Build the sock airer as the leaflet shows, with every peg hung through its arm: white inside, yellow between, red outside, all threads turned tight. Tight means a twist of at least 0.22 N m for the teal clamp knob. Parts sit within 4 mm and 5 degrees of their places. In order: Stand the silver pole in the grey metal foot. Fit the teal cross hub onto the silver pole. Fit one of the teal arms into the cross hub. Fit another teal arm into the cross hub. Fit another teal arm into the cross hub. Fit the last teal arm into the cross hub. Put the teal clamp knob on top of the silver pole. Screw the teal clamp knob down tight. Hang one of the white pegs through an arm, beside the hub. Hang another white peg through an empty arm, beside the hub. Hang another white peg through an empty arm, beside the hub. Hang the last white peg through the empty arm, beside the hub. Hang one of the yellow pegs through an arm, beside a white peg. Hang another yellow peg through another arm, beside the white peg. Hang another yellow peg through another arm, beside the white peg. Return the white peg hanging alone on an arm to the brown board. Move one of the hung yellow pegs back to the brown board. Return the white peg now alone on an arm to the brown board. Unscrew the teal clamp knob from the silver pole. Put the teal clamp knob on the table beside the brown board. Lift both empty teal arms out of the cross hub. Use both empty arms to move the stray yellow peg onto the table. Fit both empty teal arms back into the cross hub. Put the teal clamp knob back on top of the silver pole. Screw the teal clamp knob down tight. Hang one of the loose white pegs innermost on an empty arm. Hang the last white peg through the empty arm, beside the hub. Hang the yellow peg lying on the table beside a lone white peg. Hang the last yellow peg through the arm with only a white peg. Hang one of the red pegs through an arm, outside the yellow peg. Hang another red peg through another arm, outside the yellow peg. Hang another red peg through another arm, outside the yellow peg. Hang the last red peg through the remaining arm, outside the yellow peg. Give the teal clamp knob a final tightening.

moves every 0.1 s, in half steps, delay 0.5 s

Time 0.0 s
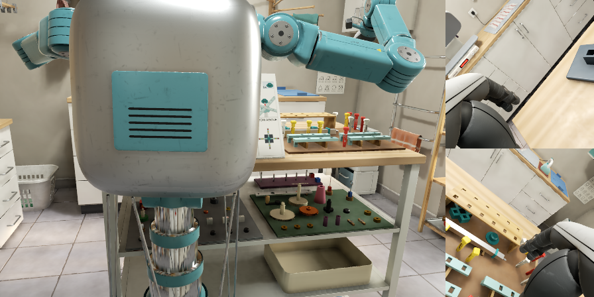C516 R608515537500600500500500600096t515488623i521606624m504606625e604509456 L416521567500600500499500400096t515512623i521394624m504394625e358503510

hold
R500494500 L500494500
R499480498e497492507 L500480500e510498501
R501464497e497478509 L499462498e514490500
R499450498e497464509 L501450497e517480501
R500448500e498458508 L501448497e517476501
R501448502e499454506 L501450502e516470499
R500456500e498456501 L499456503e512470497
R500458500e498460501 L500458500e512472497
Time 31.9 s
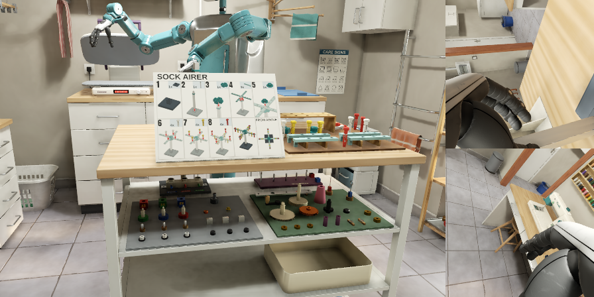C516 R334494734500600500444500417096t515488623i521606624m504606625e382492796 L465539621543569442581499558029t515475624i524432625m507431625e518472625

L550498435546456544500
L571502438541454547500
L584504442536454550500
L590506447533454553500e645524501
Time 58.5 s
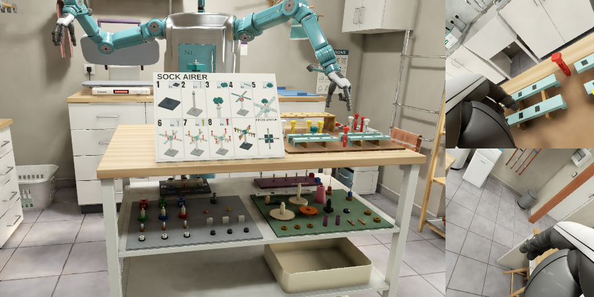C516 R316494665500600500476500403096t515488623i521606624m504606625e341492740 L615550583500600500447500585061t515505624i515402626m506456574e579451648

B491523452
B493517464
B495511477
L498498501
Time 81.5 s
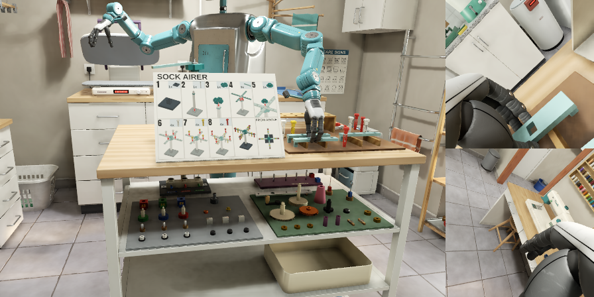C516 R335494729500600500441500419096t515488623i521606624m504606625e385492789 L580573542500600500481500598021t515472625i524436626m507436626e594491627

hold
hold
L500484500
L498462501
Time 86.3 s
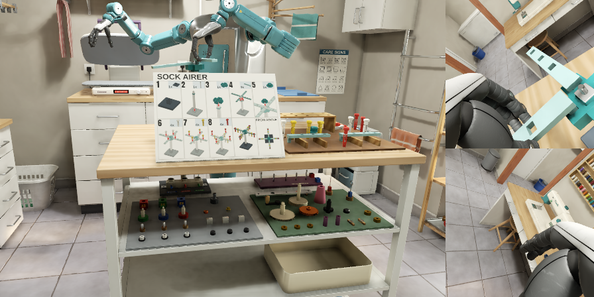C516 R335494729500600500441500419096t515488623i521606624m504606625e385492789 L479507596503600499589498546019t515471624i524437626m507437626e563492612

L500516500
hold
hold
hold
Lt501488497i499505499m499506498
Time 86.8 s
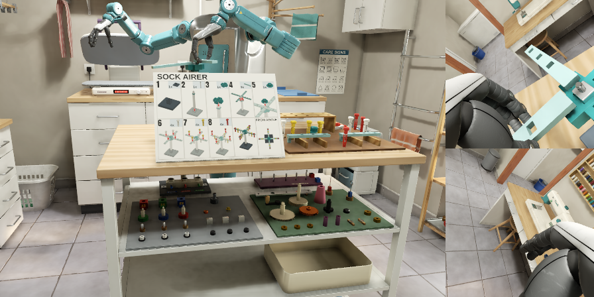C516 R335494729500600500441500419096t515488623i521606624m504606625e385492789 L479509596503600499589498546019t515471624i524437625m507437626e564493612

Lt500496499i500502499m500502499
Lt500501500i500499500m500499500
Lt500501500i500499500m500499500
Lt500502500i500498500m500498500
Lt500502500i500498500m500498500
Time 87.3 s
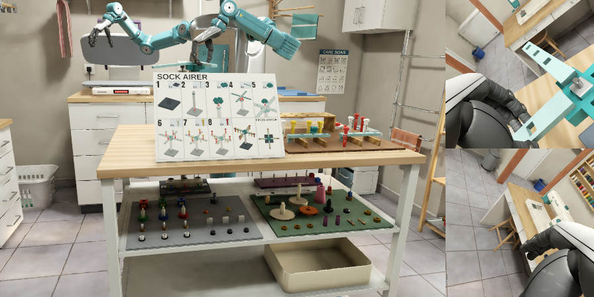C516 R335494729500600500441500419096t515488623i521606624m504606625e385492789 L479511596503600499589498546019t515471624i524437625m507437626e565493613

Lt500505500i500495500m500494500
Lt500503500m500494499
Lm500496499
hold
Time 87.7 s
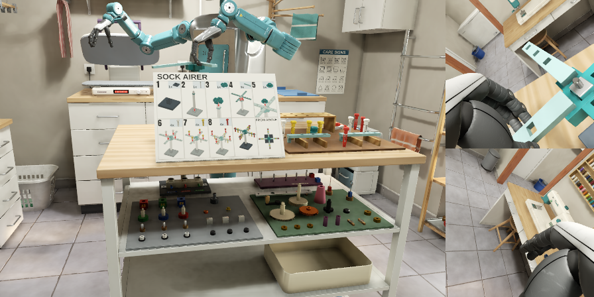C516 R335494729500600500441500419096t515488623i521606624m504606625e385492789 L479511596503600499589498546022t515473625i524436625m507436626e565493613

hold
hold
L500484500
L504464499500498500500
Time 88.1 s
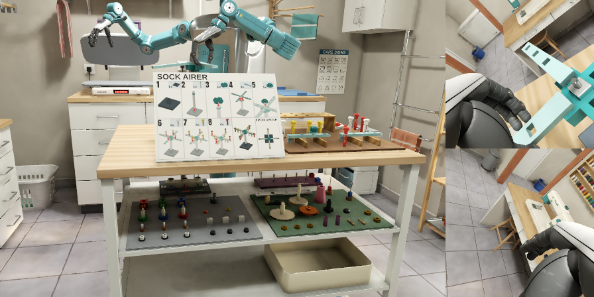C516 R335494729500600500441500419096t515488623i521606624m504606625e385492789 L479511596503600499589498546030t515477625i524431625m507431626e565493613

L521444491500486500500
L544438483500472500500
L578454469500456500500
L605482459500444500500
L617510453501444502500
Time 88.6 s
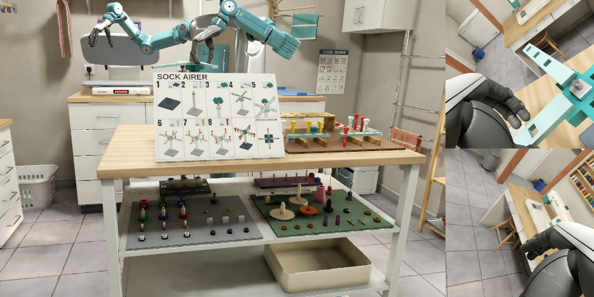C516 R335494729500600500441500419096t515488623i521606624m504606625e385492789 L479509596503600499589498546032t515477624i524430625m507429625e564493612

L617526453501450502500
L613538453500456500500
L611542454499458498500
L611546457499460498500
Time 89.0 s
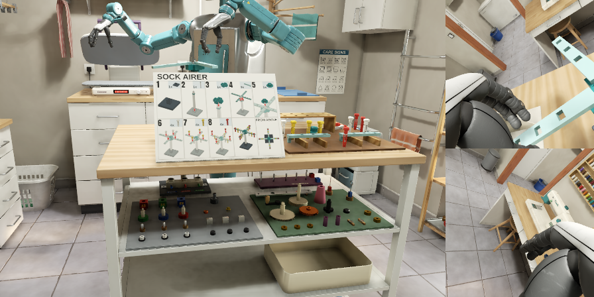C516 R334494729500600500441500419096t515488623i521606624m504606625e385492789 L491498591502600500575498566032t515477624i524430625m507429625e568487612

L611548457498462501500
L610548455498462501500
L610548455500462500500e537440548
L608552457500464500500e526458538
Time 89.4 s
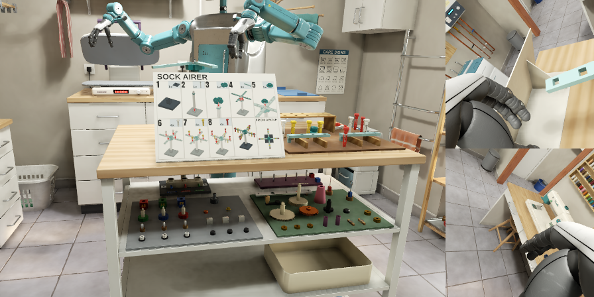C516 R335494729500600500441500419096t515488623i521606624m504606625e385492789 L515504581501600501547499588032t515477624i524430625m507429625e589483622

L606560458498466501500
L599572460497468499500
L589584464499472498500
L578594469500476500500
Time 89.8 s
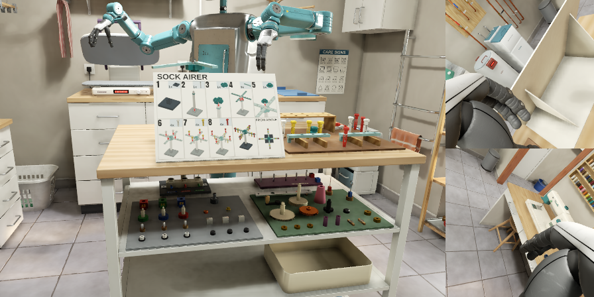C516 R335494729500600500441500419096t515488623i521606624m504606625e385492789 L539514572501600501520499598032t515477624i524430625m507429625e604468635

L567602474500480500500
L552604480499486498500
L538598484499492498500
L525584491
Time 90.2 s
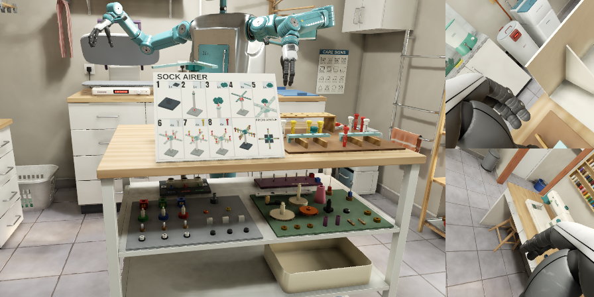C516 R335494729500600500441500419096t515488623i521606624m504606625e385492789 L560528563500600500496500600032t515477624i524430625m507429625e608462640

L517568493498496501500
L511546495
L508530497
L503514498
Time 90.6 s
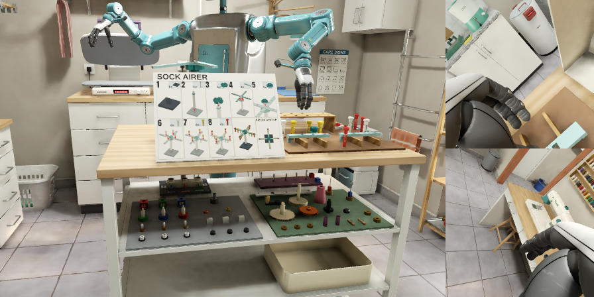C516 R335494729500600500441500419096t515488623i521606624m504606625e385492789 L574549558500600501483499599032t515477624i524430625m507429625e606467637

hold
hold
hold
L500514500
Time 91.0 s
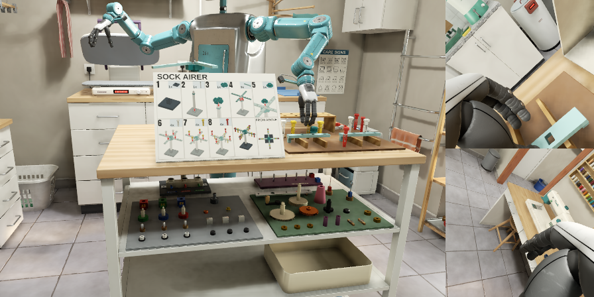C516 R335494729500600500441500419096t515488623i521606624m504606625e385492789 L577562557500600500481500598032t515477624i524430625m507429625e604474634

L500530500
L498540501
L500542500
L500534500499500498500
L500524500
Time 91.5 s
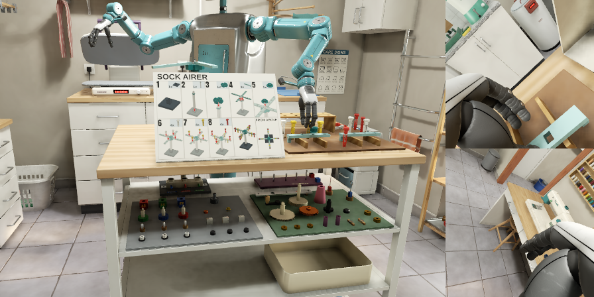C516 R335494729500600500441500419096t515488623i521606624m504606625e385492789 L577563557500600500481500598032t515477624i524430625m507429625e604475634

L500512500
hold
hold
Lt500496500i500502500m500502500
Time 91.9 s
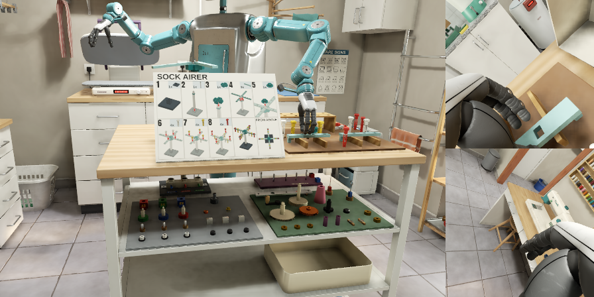C516 R335494729500600500441500419096t515488623i521606624m504606625e385492789 L577570557500600500481500598032t515477624i524430625m507429625e602480633

Lt500494500i500504500m500505500
Lt500494500i500504500
Lt500495500i500505500m500505500
Lt500495500i500505500m500505500
Lt500500499i499500500m499500500
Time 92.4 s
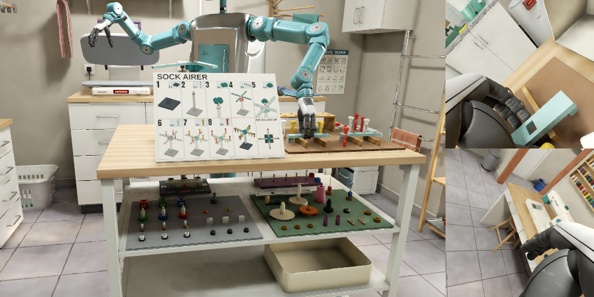C516 R335494729500600500441500419096t515488623i521606624m504606625e385492789 L577574557500600500481500598032t515477624i524430625m507429625e602482632

Lt501494498i499502499m500502499
Lt501487496i499504498m500504498
Lt502484495i499507498m500507497
hold
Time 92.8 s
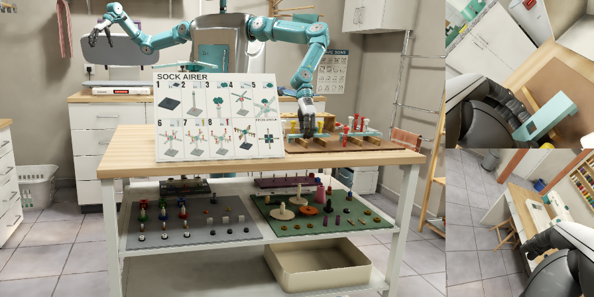C516 R335494729500600500441500419096t515488623i521606624m504606625e385492789 L577574557500600500481500598022t515471625i524435625m507434625e602482632

Lt501486496i499507498
Li499508498
hold
hold
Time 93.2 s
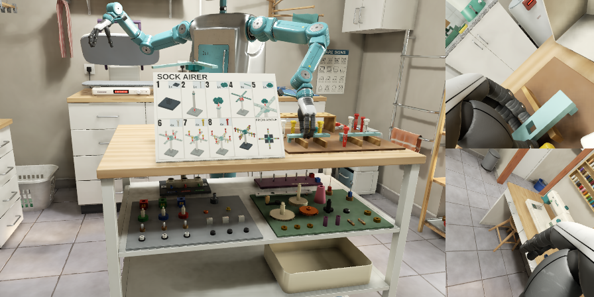C516 R335494729500600500441500419096t515488623i521606624m504606625e385492789 L577574557500600500481500598020t515470624i524435625m507435625e602482632

L500484500
L500464500
L499436496
L497418492501502502500
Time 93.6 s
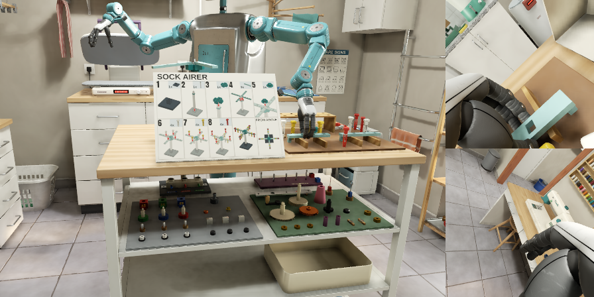C516 R335494729500600500441500419096t515488623i521606624m504606625e385492789 L577574557500600500481500598019t515469624i524435625m507435625e601482632

L497398481502504503500
L494388470502506503500
L494382466502506503500
L494382466502506503500
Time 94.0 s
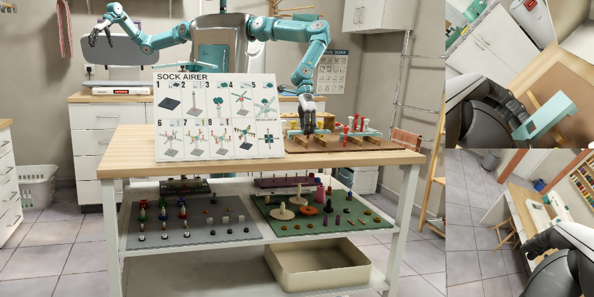C516 R335494729500600500441500419096t515488623i521606624m504606625e385492789 L577569557501600500481500598019t515469624i524435625m507435625e602480633

L494382466502506503500
L491384468502506503500
L480384477502504503500
L470386491
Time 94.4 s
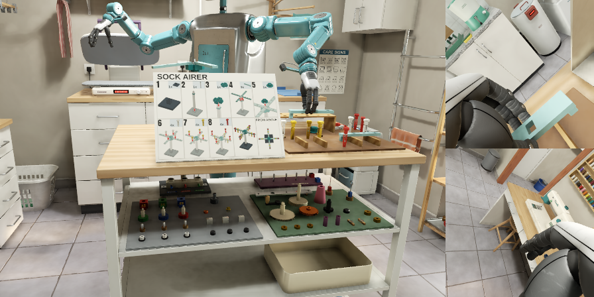C516 R335494729500600500441500419096t515488623i521606624m504606625e385492789 L576547552499600500484499599019t515469624i524435625m507435625e605471635

L450398515502498499500
L431416537501494497500
L416442558501490494500
L411466572501488494500
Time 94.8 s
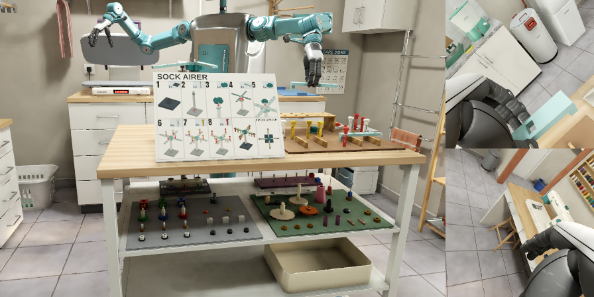C516 R335494729500600500441500419096t515488623i521606624m504606625e385492789 L574522545496600502488497599019t515469624i524435625m507435625e605469635

L408482578501486494500e476516475
L408492581501486494500
L406494582501486494500
L408496581501486494500e437528453
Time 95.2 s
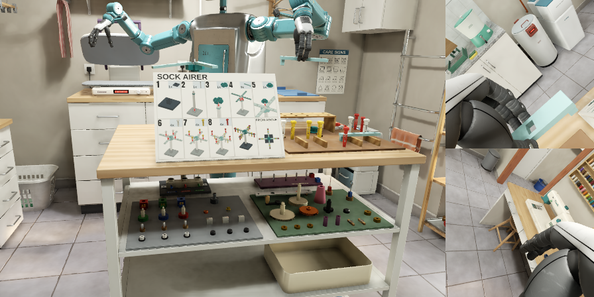C516 R335494729500600500441500419096t515488623i521606624m504606625e385492789 L563502550497600503486497599019t515469624i524435625m507435625e602472631

L423496568501488494500e451492463
L441498552502490496500e466458475
Re501502502 L452498544503492498500e477442484
Re499500498 L454498543502494499500e474438486
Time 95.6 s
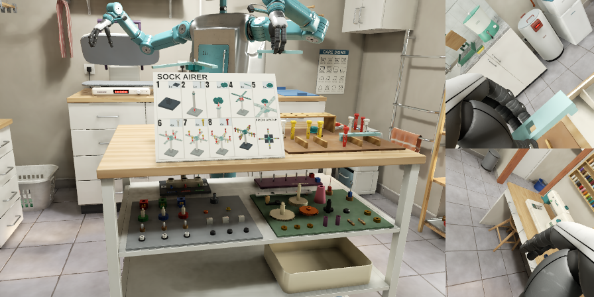C516 R335494729500600500441500419096t515488623i521606624m504606625e385492789 L544498566501600502476498597019t515469624i524435625m507435625e597476627

Re499500498 L446496548501492497500e463430484
L437494557502490496500e447422482
L430494564502488496500e431418484
L422496574502488496500e412424484
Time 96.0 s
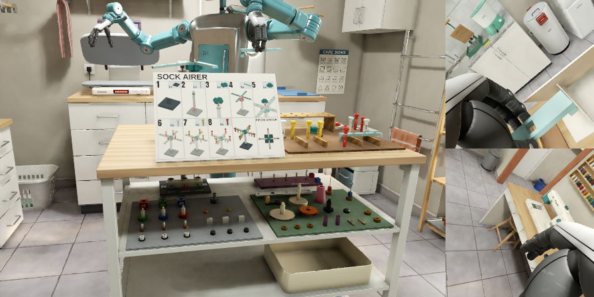C516 R335494729500600500441500419096t515488623i521606624m504606625e385492789 L529497579504600503468498595019t515469624i524435625m507435625e587475619

L417500584499488496500e397424490
L416504590499490498500e394416504
L422510588498492501500e395414520
L433516583497494502500e403418531
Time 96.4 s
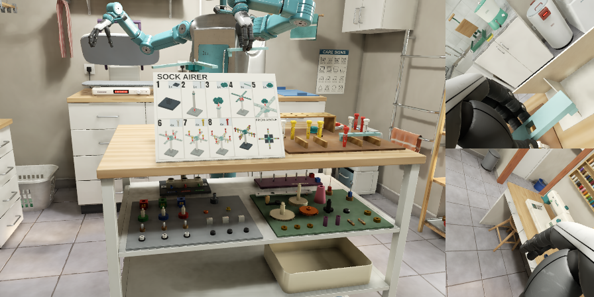C516 R335494729500600500441500419096t515488623i521606624m504606625e385492789 L517496590506600504462499593019t515469624i524435625m507435625e579460616

L448520573497498502500e415432538
L462520562496500505500e434452535
L473518547496500505500e451476521
L482514531
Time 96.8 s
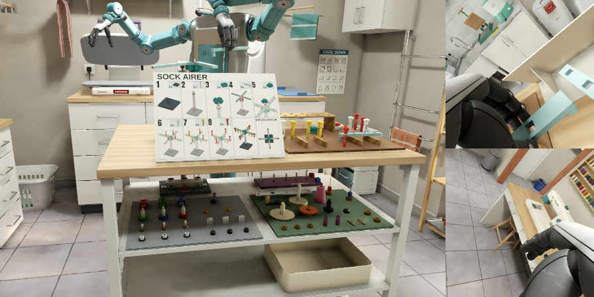C516 R335494729500600500441500419096t515488623i521606624m504606625e385492789 L500496608508600503455501589019t515469624i524435625m507435625e558443614

L489510519499502503500
hold
hold
Lt500487496m499507497
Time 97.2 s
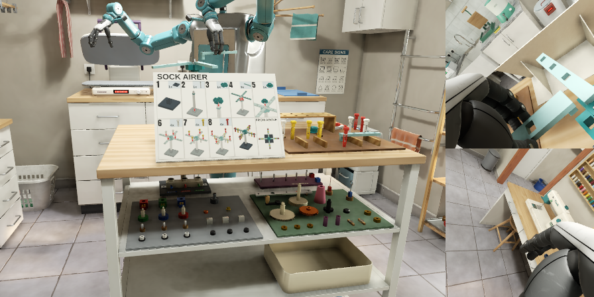C516 R335494729500600500441500419096t515488623i521606624m504606625e385492789 L490501623506600500453503588019t515469624i524435625m507435625e540429621

hold
hold
L498502497503498498500
L496508491504496495500
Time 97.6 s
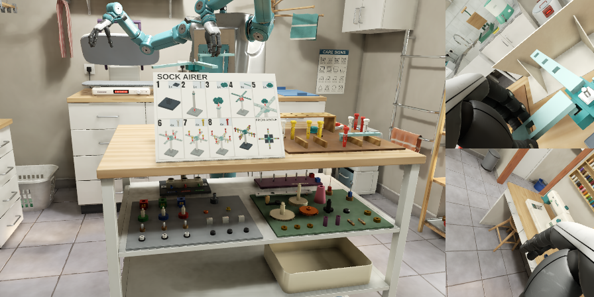C516 R335494729500600500441500419096t515488623i521606624m504606625e385492789 L488502626505600499454503589019t515469624i524435625m507435625e535428622

L496512491504496495500
L498514497
L500512500
L501510502
